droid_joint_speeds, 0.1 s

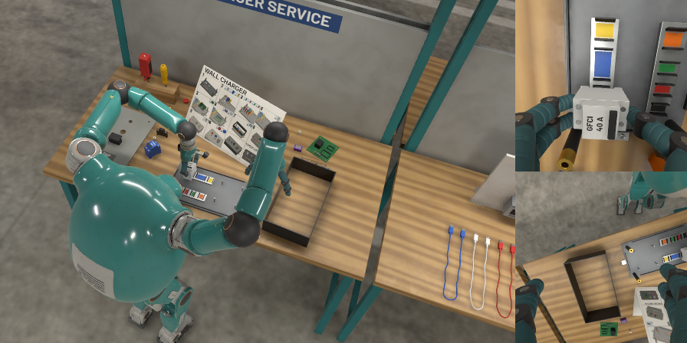R joints 26 147 4 105 -31 95 109, 282 -338 420, 0 0 -100, 0 100 0, 126, tips 0 -75 146, 12 74 147, -12 74 147. L joints 89 45 -78 116 -96 83 -74, 364 60 65, 1 0 -100, -96 -27 -1, 51, tips 0 34 144, 12 -34 146, -12 -34 146. Torso joints 478. Base. Camera -547 -723 1737, 52 27 -81, 55 -83 8

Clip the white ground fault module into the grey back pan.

[0.00, 0.00, 0.00, -0.01, 0.00, 0.00, 0.00, 0.00, 0.000, 0.000, 0.000, 0.000, 0.000, 0.000, 0.000, 0.000, 0.000, -0.03, -0.01, -0.03, -0.02, -0.05, -0.03, -0.01, 0.72, 0.000, 0.000, 0.000, 0.000, 0.000, 0.000, 0.000, 0.000, 0.000, -0.001, 0.000, 0.000, 0.00]
